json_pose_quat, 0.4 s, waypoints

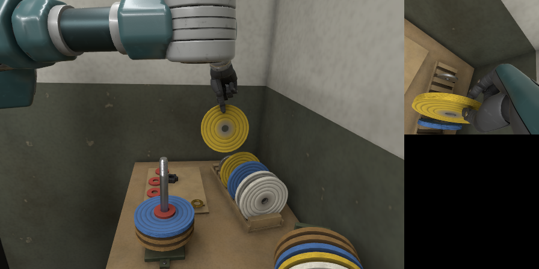R 582 -89 322, 10 -25 -96, 58 80 -15, 0, tips 15 37 123, 19 57 125, 6 44 63, -10 41 57, -22 41 51. Base. Camera 135 -718 527, 48 80 -36, 86 -50 4
{"arm": {"position": [0.582, -0.089, 0.322], "rotation": [0.086, 0.296, 0.946, -0.104], "gripper": 0.000, "thumb": [0.015, 0.037, 0.123], "index": [0.019, 0.057, 0.125], "middle": [0.006, 0.044, 0.063], "ring": [-0.010, 0.041, 0.057], "little": [-0.022, 0.041, 0.051]}, "base": [0.000, 0.000, 0.000]}

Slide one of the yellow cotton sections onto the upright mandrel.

{"arm": {"position": [0.512, -0.085, 0.380], "rotation": [-0.116, 0.558, 0.797, -0.199], "thumb": [0.021, 0.060, 0.113], "index": [0.020, 0.034, 0.114], "middle": [0.006, 0.045, 0.062], "ring": [-0.010, 0.043, 0.056], "little": [-0.022, 0.042, 0.050]}}
